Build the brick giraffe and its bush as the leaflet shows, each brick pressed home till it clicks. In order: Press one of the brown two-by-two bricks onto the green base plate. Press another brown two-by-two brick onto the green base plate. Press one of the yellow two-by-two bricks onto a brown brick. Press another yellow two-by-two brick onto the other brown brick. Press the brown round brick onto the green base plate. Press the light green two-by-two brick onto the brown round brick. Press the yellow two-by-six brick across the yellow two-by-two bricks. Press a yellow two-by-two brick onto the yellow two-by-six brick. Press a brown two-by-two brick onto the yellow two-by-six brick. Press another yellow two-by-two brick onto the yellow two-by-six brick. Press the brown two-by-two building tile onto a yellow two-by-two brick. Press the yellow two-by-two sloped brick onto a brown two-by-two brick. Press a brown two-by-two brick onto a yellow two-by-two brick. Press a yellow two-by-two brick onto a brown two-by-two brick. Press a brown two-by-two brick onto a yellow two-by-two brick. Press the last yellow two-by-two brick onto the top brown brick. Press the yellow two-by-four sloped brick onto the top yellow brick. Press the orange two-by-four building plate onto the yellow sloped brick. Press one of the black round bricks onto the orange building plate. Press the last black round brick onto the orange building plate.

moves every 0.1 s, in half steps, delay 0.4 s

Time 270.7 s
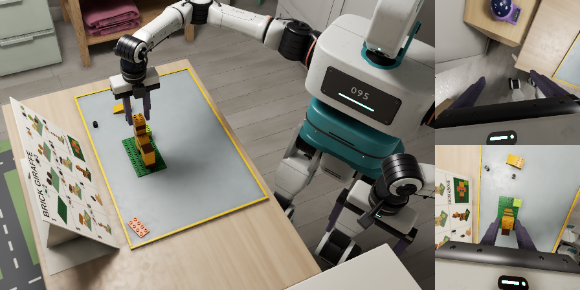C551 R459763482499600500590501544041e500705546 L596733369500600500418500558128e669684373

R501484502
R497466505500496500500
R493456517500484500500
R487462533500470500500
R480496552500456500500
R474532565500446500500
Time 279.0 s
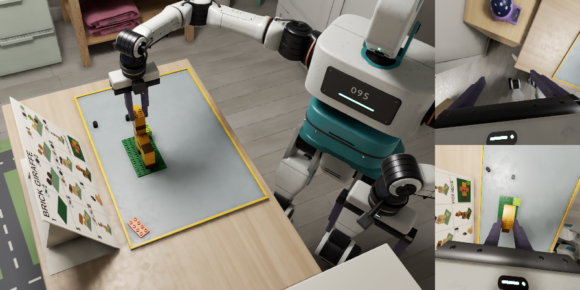C551 R460758482500600500590501543030e499706545 L596734369500600500418500558128e669684373

hold
hold
hold
R499482498500498500528
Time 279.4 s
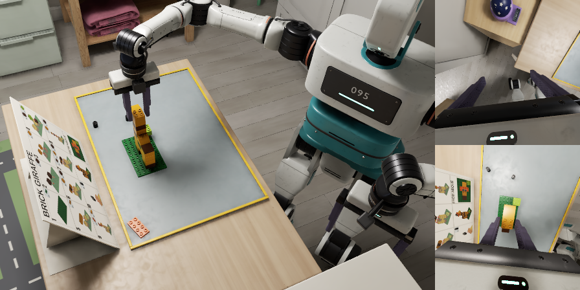C551 R460758482500600500590501544041e499706545 L596733369500600500418500558128e669684373

R500464494500496500500
R502454479503484501500
R503458461505468503500
R503488443508454504500
R506524431508444506500e487492445
R504546425507440508500e491494450
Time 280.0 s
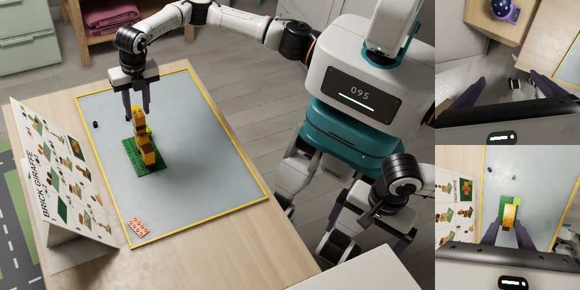C551 R459754482500600500589501545041e499705544 L596733370500600500418500558128e669684373

R504550424505438509500e490506449
R506552423505438509500e494512452
R505554421503440510500e496512453
R503552422501440510500e498510453
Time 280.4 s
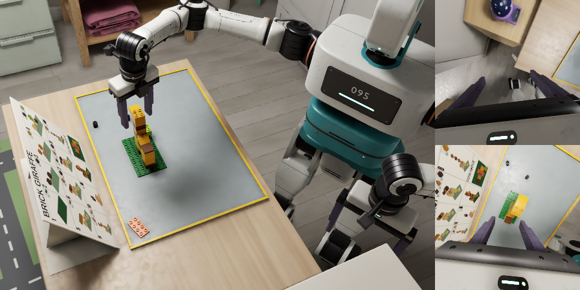C551 R460753468495600504566500576069e495702530 L596734369500600500418500558128e669684373

R505550421501440510500
R505550421499440511500
R504552419497440509500
R504552419497438509500
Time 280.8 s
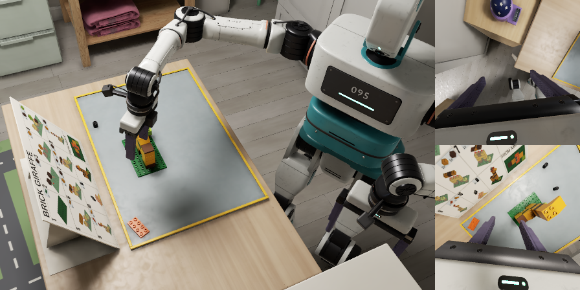C551 R462765450486599504524500597069e494704518 L596734369500600500418500558128e669685374

R506550419495440510500
R506546425495444510500
R505542434494450508500
R504536446495460506500
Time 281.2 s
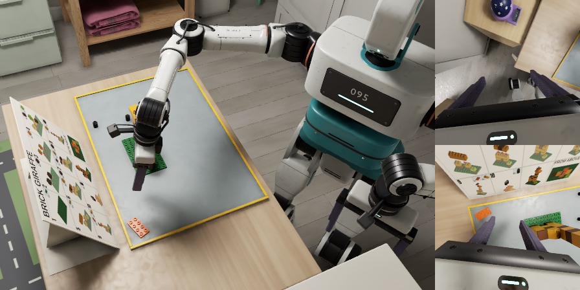C551 R463776433479598495477500597069e495708508 L596733370500600500418500558128e668685374

R504528459495470504500
R502518474497482503500
R502512487498490501500
R502506493498496501500
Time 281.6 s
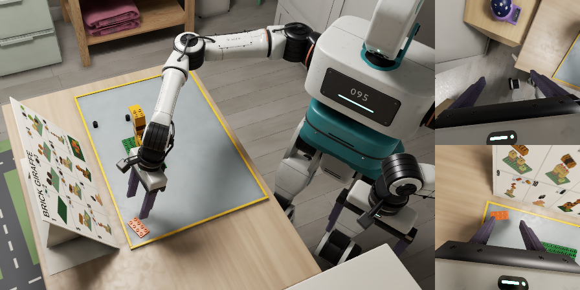C551 R464786417477596483440500580069e496713500 L596733369500600500418500558128e668685374

hold
hold
hold
hold
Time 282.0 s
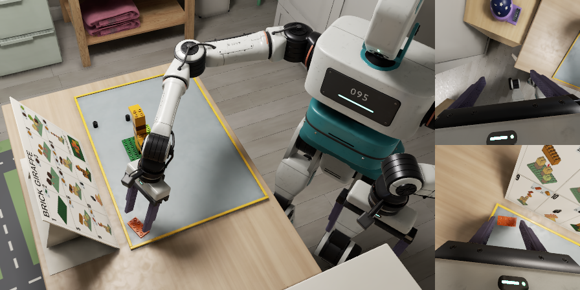C551 R465790412479595479431500572069e496715499 L596733369500600500418500558128e668685374

R499512503
R499526503
R499536503
R500536500
R500526500
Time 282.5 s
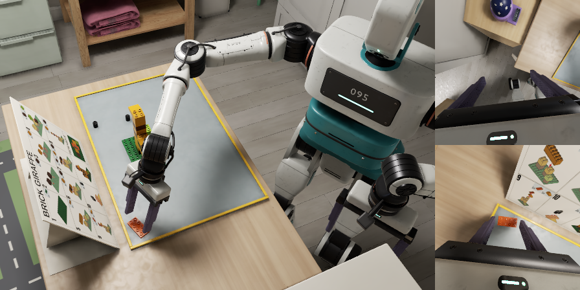C551 R465790412478595478431501572069e496715499 L596733369500600500418500558128e668685374

R502516499
R502508499
hold
R500500500
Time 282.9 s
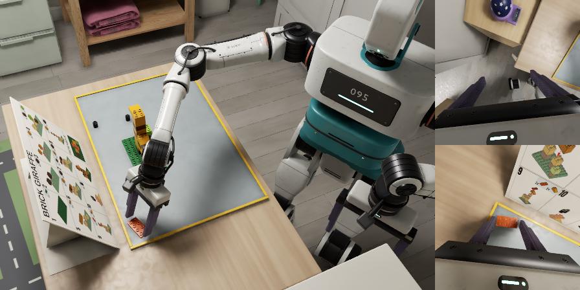C551 R464798412478595478431501572069e497718498 L596734369500600500418500558128e668685374

R500500500500500500482
hold
hold
hold
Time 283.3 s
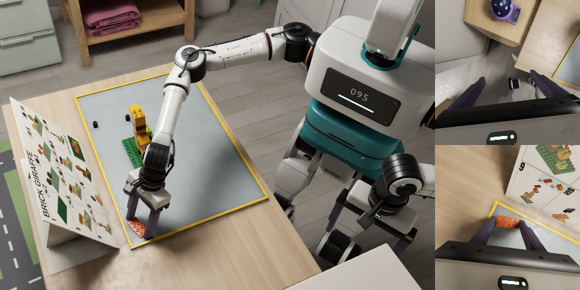C551 R465799412478595478431501572069e497719498 L596733369500600500418500558128e668685374

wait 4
R499482504500498500500
R499462511500494500500
R496444528500486500500
R496438547500476500500
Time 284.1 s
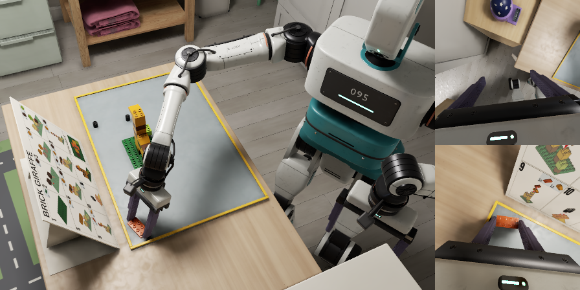C551 R465799412478595478431501572063e497719498 L596733369500600500418500558128e668685374

R493436567499466498500
R495438579501458497500
R495440585502454499500
R494442588502454499500
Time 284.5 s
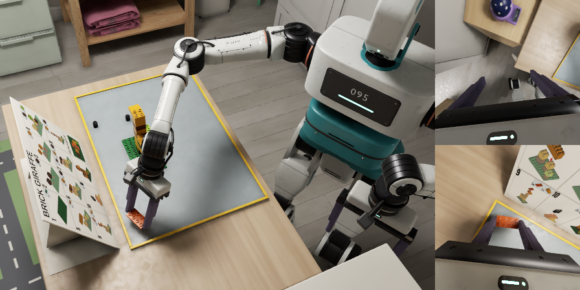C551 R464790416479595476425500566063e496716503 L596734369500600500418500558128e668685374

R494442590501454497500
R494442590501454497500
R494444590502454499500
R494442590500454500500
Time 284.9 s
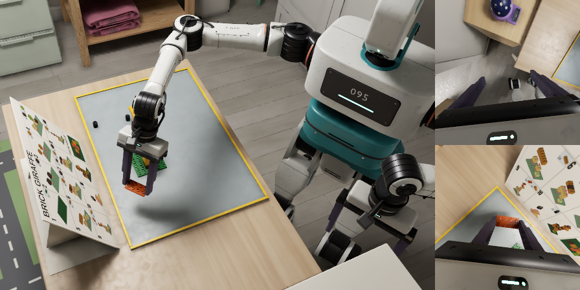C551 R463775436489595471406500535063e495710527 L596734369500600500418500558128e668685374

R492442590502454499500
R492444590502454499500
R494448583502458499500
R496454575502462499500
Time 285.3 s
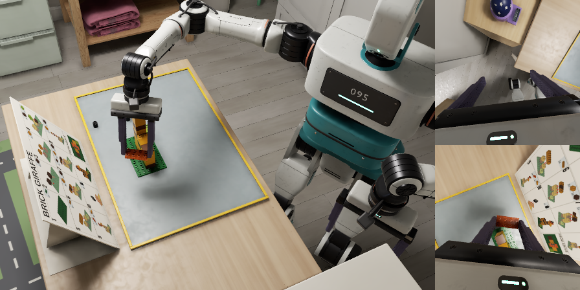C551 R461762456500595469400500501063e498708542 L596734369500600500418500558128e669685374

R496468562502468499500
R496482547500476500500
R497496530500484500500
R498504515502492499500
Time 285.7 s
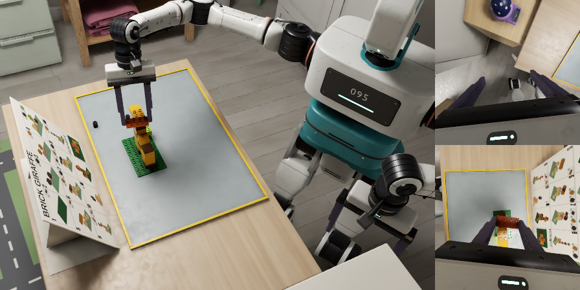C551 R460750475510595471405500469063e501707549 L596733370500600500418500558128e669685374

R499506504
R498504501
hold
hold
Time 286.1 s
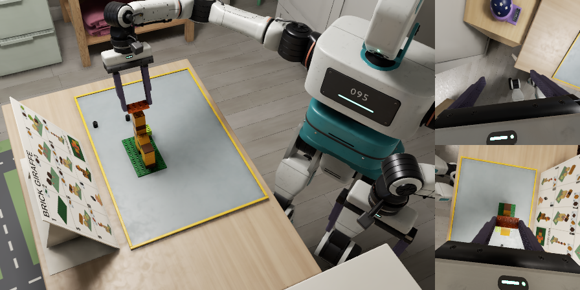C551 R460748482514595472410500457063e502707550 L596733370500600500418500558128e669685374

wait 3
R500510500
R500520500
R501522502
R501518502
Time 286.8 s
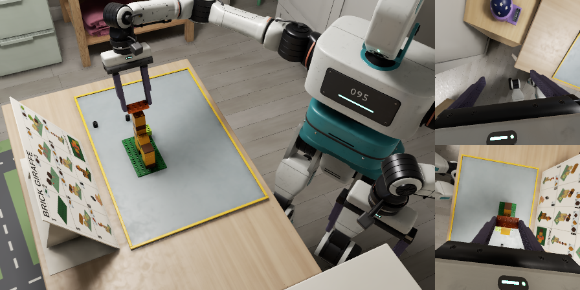C551 R459748482514595473410501456063e502707550 L596733369500600500418500558128e668685374

R502518499
R502520499
R500524500
R500532500
